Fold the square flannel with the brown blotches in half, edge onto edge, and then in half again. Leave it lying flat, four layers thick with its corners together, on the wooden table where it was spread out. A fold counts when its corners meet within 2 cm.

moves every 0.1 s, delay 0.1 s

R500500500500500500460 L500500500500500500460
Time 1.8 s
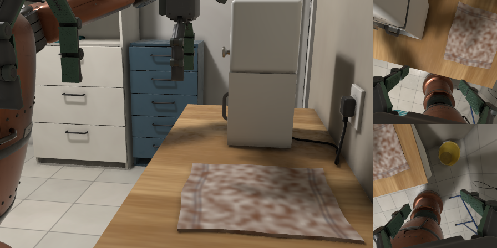C516 R461529367500600500484500401138e412486295 L501540472500600500484500401138e472490555

R503502502500500500460 L500501499500500500460
R507506504500500500460 L501504498500500500460
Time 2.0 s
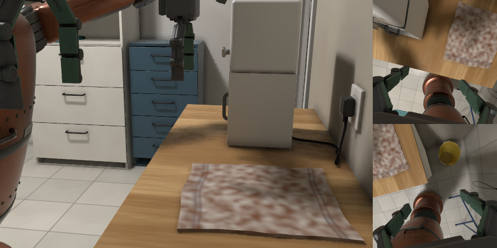C516 R461529367500600500484500401134e412486295 L501540472500600500484500401136e472490555

R517514510500499500460 L503509494500499500460
R528524517500499500460 L506516491500499500460
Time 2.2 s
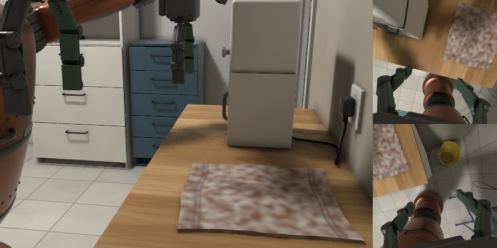C516 R462530367500600500484500401119e413486295 L502541472500600500484500401121e472490555

R539533524500499500460 L508522487500499500460
R547540528500499500460 L509527484500499500460
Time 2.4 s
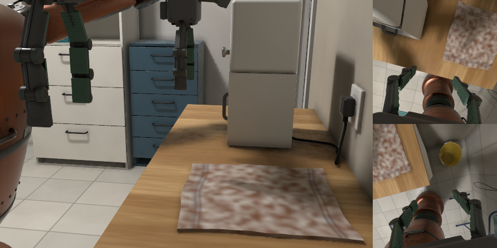C516 R466533370500600500485500401100e417487297 L502543470500600500485500401103e473491554

R552544530500498499460 L510530483500499500460
R553546531500498499460 L510530483500498500460
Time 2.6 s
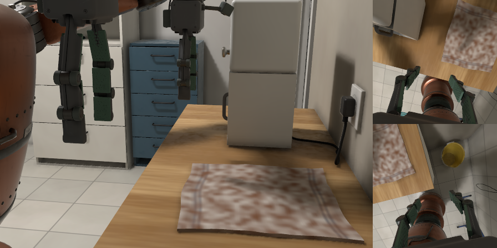C516 R472538373499600500485500401087e425490299 L504546468500600500485500401090e475492552

R553547532500498499460 L509532482500498499460
R553548532500498499463 L509533483499498499461
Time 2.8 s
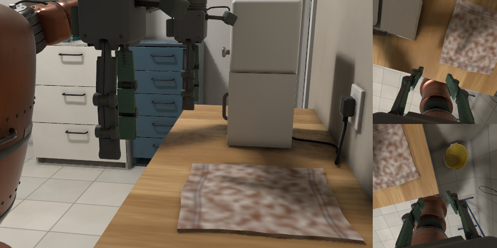C516 R482547379499600500487500401064e434495303 L506552465499600500487500401067e478495550

R551551530e543528529 L509537484
R547555528e538531528 L509541484
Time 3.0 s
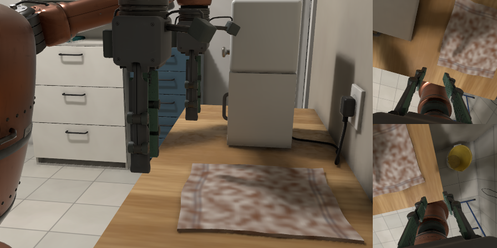C516 R490554384499600500488499401046e442499308 L507558462500600500488500401049e480497548

R537556522e528531521 L507545488500499500500
R525555515501499498500e518531513 L504547491
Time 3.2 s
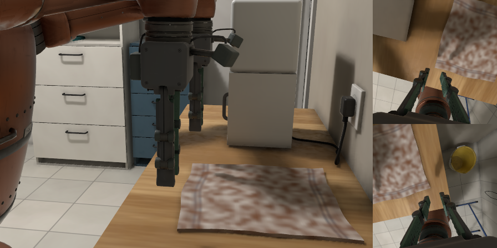C516 R496560387498600499488499401033e449504312 L508562460500600500488500401035e482500546

R513546508 L502542496
R506535503 L500533498
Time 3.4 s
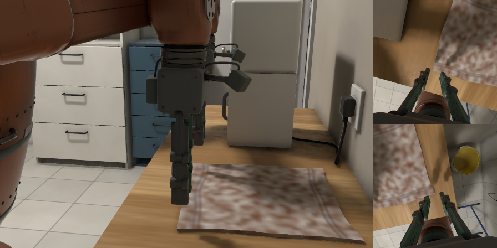C516 R502571390499600500488499401032e453509315 L509572458499600500488500401033e483504544

R502522501 L499521500
R500512500500500499500 L499511500
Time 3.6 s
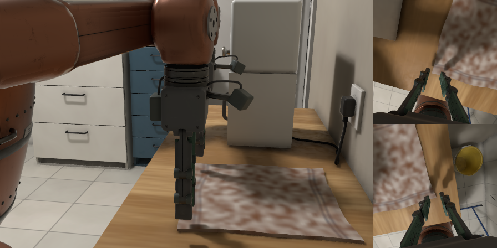C516 R502577391500600500489500401032e454512316 L510577458500600500489500401033e484507544

hold
hold
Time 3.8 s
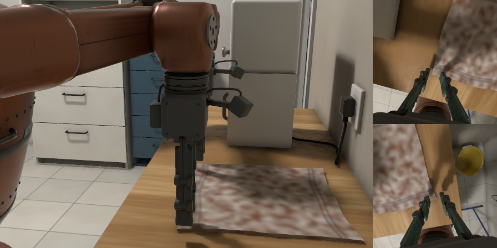C516 R502579391500600500489500401032e454514316 L509578458500600500489500401033e484509544

hold
L500500500
R499501500 L500501500
R499503501 L499503500
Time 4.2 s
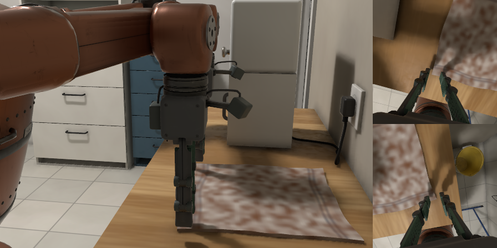C516 R502579391500600500489500401032e454514315 L509579458500600500489500401033e484509544

R498505502 L499505501
R497506502 L498506501
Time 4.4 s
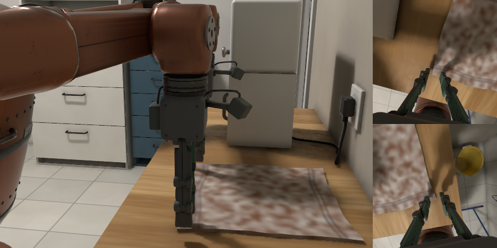C516 R502579391500600500489500401032e454514315 L509579458500600500489500401033e484509544

R497507502 L499507501
R497507501 L499507501
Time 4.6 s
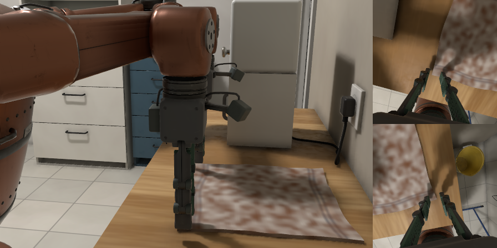C516 R502580391500600500489500401032e454515316 L509580458500600500489500401033e484510544

R498507501 L499508501
R499508500 L499508500
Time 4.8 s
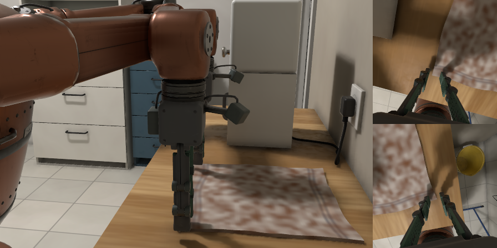C516 R502581391500600500489500401032e454515315 L509581459500600500489500401033e484510545

R500508500 L499508500
R500508500 L500508500e500500500
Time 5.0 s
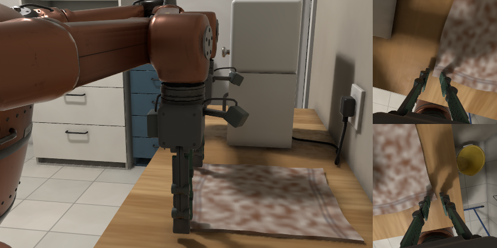C516 R501582392500600500489500401032e454516315 L509582459500600500489500401033e484511545

R500508500 L500508500
R499508500 L500508500
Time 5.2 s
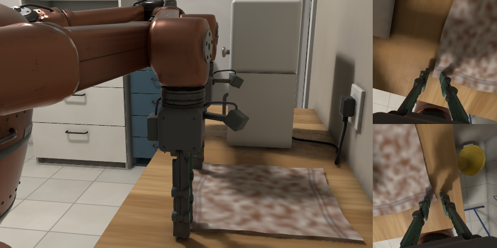C516 R502584392500600500489500401032e454517315 L509584459500600500489500401033e484511545

R500499500 L500500500
hold
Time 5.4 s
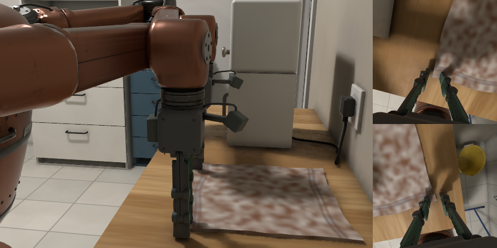C516 R501584392500600500489500401032e454517315 L509584459500600500489500401032e484511545

R500499499 L500499501
hold
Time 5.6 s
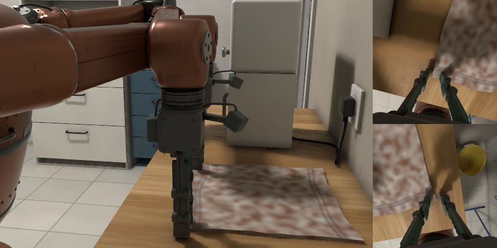C516 R502584392500600500489501401031e454517315 L509584458500600500488500401032e484511545

hold
hold
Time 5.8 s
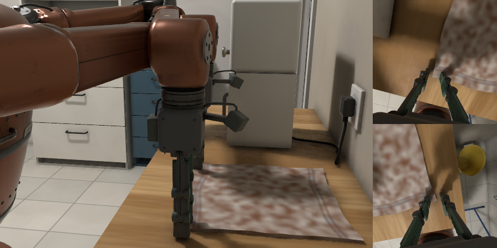C516 R502584392500600500489500401032e454517315 L509584459500600500488500401032e484511545

hold
R499501500 L500501500
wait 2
R500501500500500500468 L500501500500500500468
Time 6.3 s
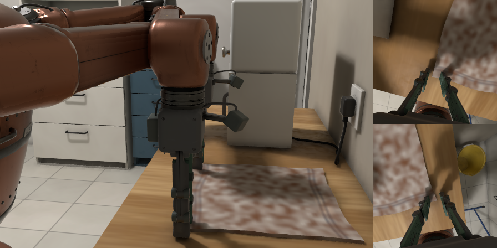C516 R501584392500600500489500401032e454517315 L509584459500600500489500401033e484510545

R500501502 L499501498
R500501505 L499501496
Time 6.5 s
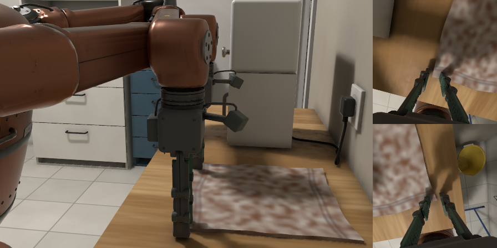C516 R501584392500600500489500401028e454517315 L509584458500600500488500401029e484511545

R500501506 L499501494
R501500507 L499501493
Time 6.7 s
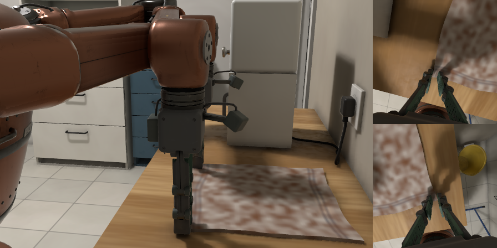C516 R501584392500600500489500401013e454517316 L509584458500600500489500401013e484511544

R501501508 L499501493
R501501507 L499502494
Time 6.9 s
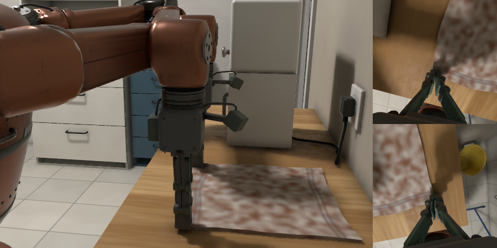C516 R502584393500600500489500401000e455517316 L509584457500600500488500401004e485511543

R500501505 L499502495
hold
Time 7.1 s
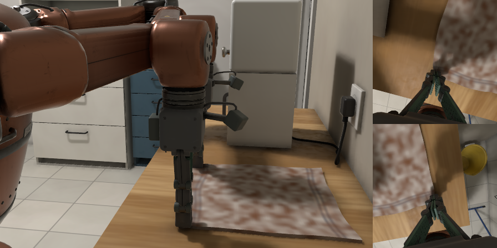C516 R502584395500600500489500401000e455517317 L509584456500600500489500401003e485511542

hold
hold
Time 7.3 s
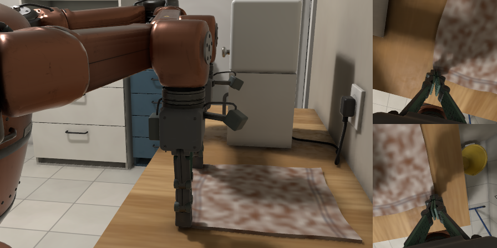C516 R502584395500600500489500401000e456517318 L509584455500600500489500401003e486511542

hold
R500498500500500500532
R500495500
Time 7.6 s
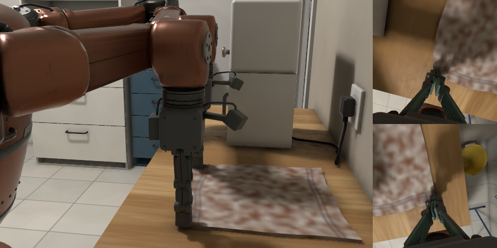C516 R502584395500600500489500401000e456517318 L509584455500600500489500401003e486511542

R500491498
R500488497
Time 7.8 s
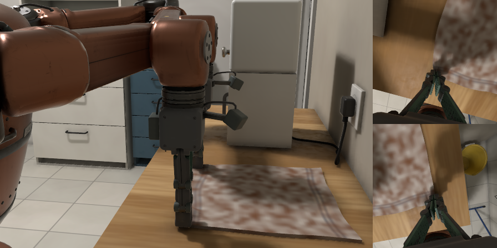C516 R502584395500600500489500401005e456517318 L509584455500600500489500401003e486511542

R500490495
R500493495
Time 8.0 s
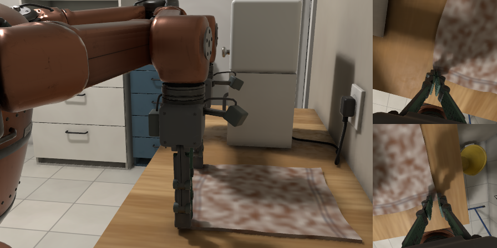C516 R502582395500600500489500401022e456516318 L509584455500600500489500401003e486511542

R501496496
hold
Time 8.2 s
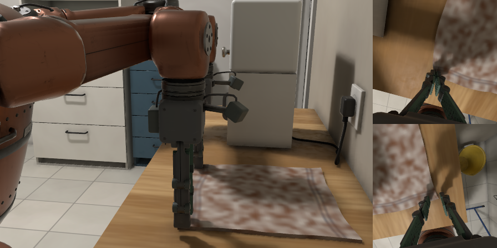C516 R502581394500600500489500401032e455516317 L509584455500600500489500401003e486511542

R500499499
hold
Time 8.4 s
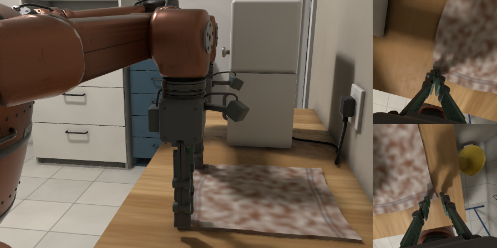C516 R502580393500600500489500401032e455515317 L509584455500600500489500401003e486511542

hold
R500501500
R501503499
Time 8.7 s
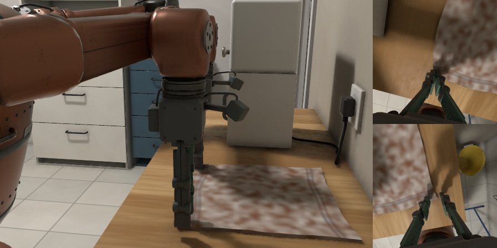C516 R502580393500600500489500401032e455515317 L509584455500600500489500401003e486511542

R501505499
R501507499
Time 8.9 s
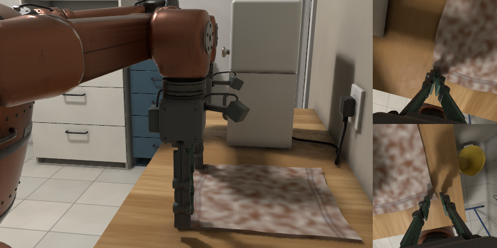C516 R502581393500600500489500401032e455515317 L509584455500600500489500401003e486511542

R501508499
R501508499
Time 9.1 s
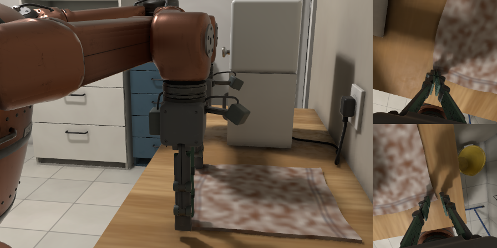C516 R502582393500600500489500401032e455516317 L509584455500600500489500401003e486511542

R500508499
R500508500
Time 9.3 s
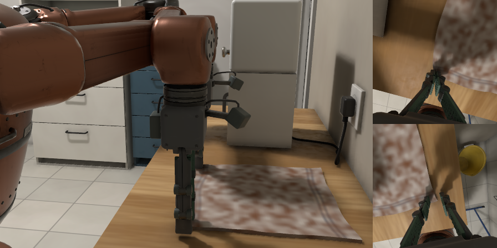C516 R502583393500600500489500401032e455517317 L509584455500600500489500401003e486511542

R500508500
R500500500 L500500500
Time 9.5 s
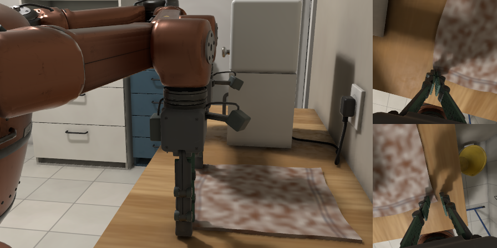C516 R502584393500600500489500401032e455517317 L509584455500600500489500401003e486511542

hold
hold
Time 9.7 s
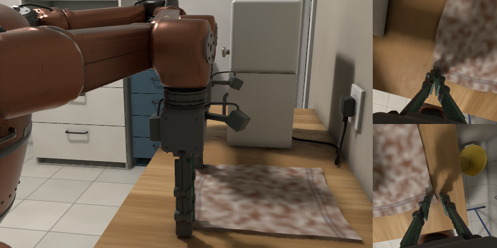C516 R502584393500600501489501401032e455518317 L509584455500600500489500401003e486511542

hold
hold
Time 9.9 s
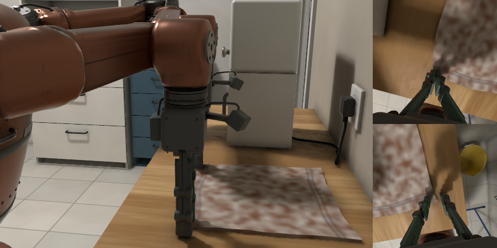C516 R502584393500600500489500401032e455517316 L509584455500600500488500401003e486511542

hold
R499501500
R499502500
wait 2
R500502501500500500468
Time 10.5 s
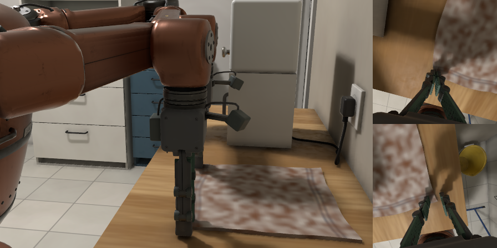C516 R502584393500600500489500401032e455517316 L509584455500600500489500401003e486511542

R500502503
R500502506
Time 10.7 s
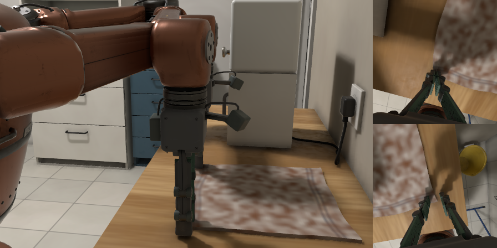C516 R502584393500600500489500401032e455517316 L509584455500600500489500401003e486511542

R500502507
R501502507
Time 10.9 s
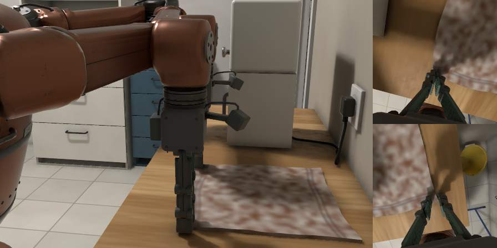C516 R502584394500600501489501401017e455518317 L509584455500600500489500401003e486511542

R501502506
R501502505
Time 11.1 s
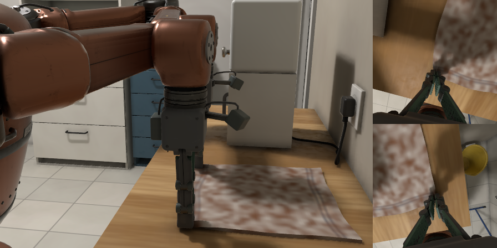C516 R503584395500600501489501401004e456518318 L509584455500600500489500401003e486511542

hold
hold
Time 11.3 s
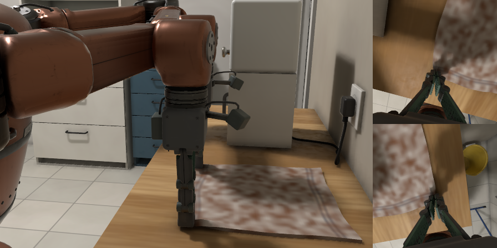C516 R503584396500600500489500401004e456518318 L509584455500600500489500401003e486511542

R499501501
hold
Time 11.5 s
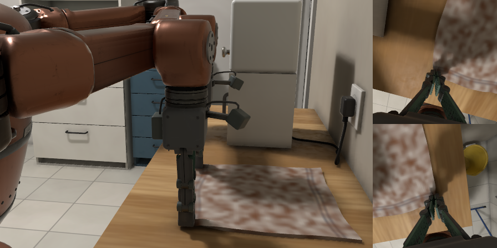C516 R503584396500600500489500401003e457518319 L509584455500600500489500401003e486511542

hold
R500495500 L500494500
R500486500 L500486500
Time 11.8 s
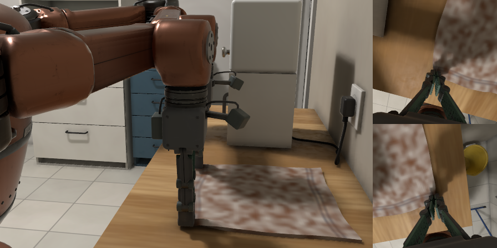C516 R503584396501600500489500401003e457518319 L509584455500600500489500401003e486511542

R501470500 L501469500
R501453500 L502454499
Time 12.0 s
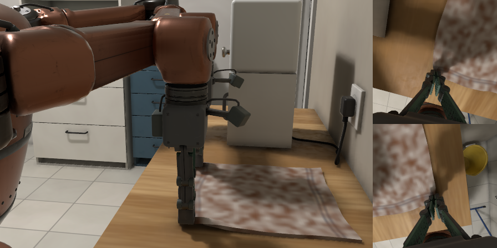C516 R503582396500600500489500401003e457518319 L509582455500600500489500401003e486510542

R501439500 L502440499
R501431500 L501433500
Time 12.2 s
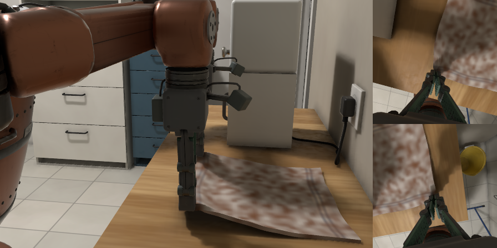C516 R503577396501600500489500401003e457515319 L509577455500600500489500401003e485508542

R499427500 L499428500
R495425500e498459507 L495426501e492462495
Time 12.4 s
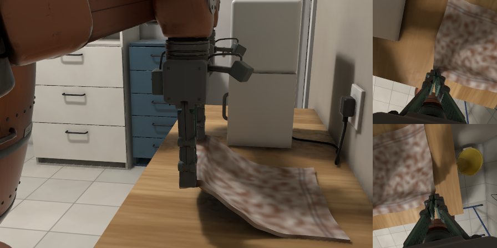C516 R503564396501600500489501401003e457509319 L509564455500600500489500401003e485503542

R490425501e496457508 L491425501
R486425501e491452506 L486426501
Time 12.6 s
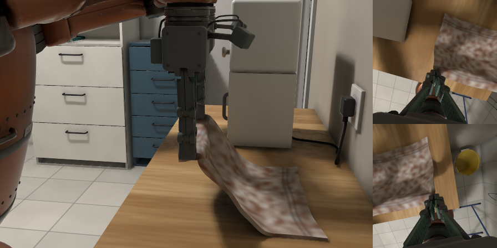C516 R503553396501600501489501401003e456504320 L509553455500600500489500401003e484498541

R482426502e488449507 L482427502
R480428502e484444508 L479429502
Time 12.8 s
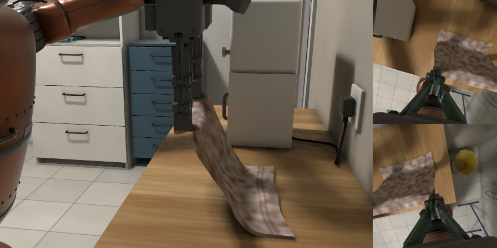C516 R501541396501600500489500401003e455497321 L507541455500600500489500401003e482491541

R479435503e481448506 L479435502
R481444503e483456507 L481444502e489470495
